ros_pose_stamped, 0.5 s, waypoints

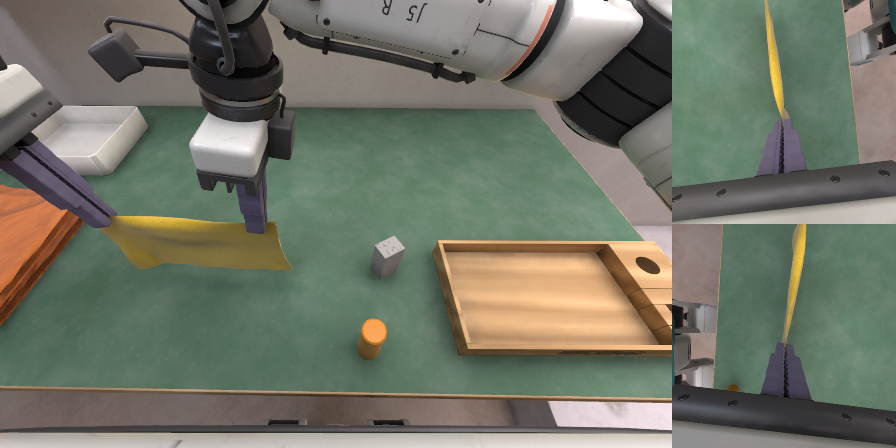R 374 107 157, 0 15 -99, 100 -4 0, 3. L 383 322 158, 0 -15 -99, -100 4 0, 3. Base. Head 0 52. Camera 145 0 440, 62 0 -78, 0 -100 0
right_pose: {position: {x: 0.3743, y: 0.1070, z: 0.1573}, orientation: {x: -0.719, y: -0.690, z: -0.054, w: 0.054}}
right_gripper: {position: 0.0026}
left_pose: {position: {x: 0.3828, y: 0.3221, z: 0.1585}, orientation: {x: 0.692, y: -0.718, z: 0.054, w: 0.054}}
left_gripper: {position: 0.0026}
base: {forward: 0.0000, left: 0.0000, turn_left: 0.000}
head: {pan: 0.001, tilt: 0.901}

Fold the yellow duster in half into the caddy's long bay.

right_pose: {position: {x: 0.3783, y: 0.0306, z: 0.2174}, orientation: {x: -0.697, y: -0.713, z: -0.050, w: 0.052}}
right_gripper: {position: 0.0061}
left_pose: {position: {x: 0.3734, y: 0.2454, z: 0.2180}, orientation: {x: 0.712, y: -0.698, z: 0.056, w: 0.054}}
left_gripper: {position: 0.0059}
base: {forward: -0.0002, left: 0.0000, turn_left: 0.000}
